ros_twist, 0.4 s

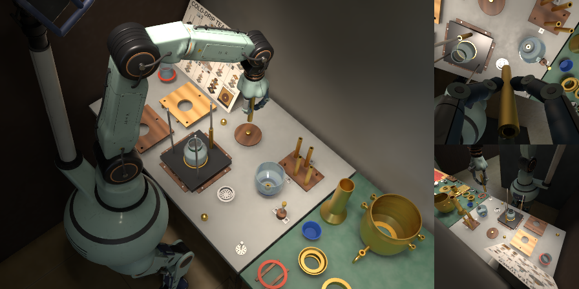R 394 -141 1125, 1 -1 -100, -21 -98 0, 10, tips 0 -13 145, 12 7 146, -11 6 145. Base. Camera -330 -695 2256, 40 39 -83, 70 -71 1

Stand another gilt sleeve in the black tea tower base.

twist: {linear: {x: -0.223, y: 0.158, z: 0.021}, angular: {x: 0.00, y: 0.00, z: -0.86}}
gripper: {position: 0.000}
thumb: {thumb_x: 0.000, thumb_y: 0.000, thumb_z: 0.000}
index: {index_x: 0.000, index_y: 0.000, index_z: 0.000}
middle: {middle_x: 0.001, middle_y: 0.003, middle_z: 0.000}
cmd_vel: {linear: {x: 0.000, y: 0.000}, angular: {z: 0.000}}
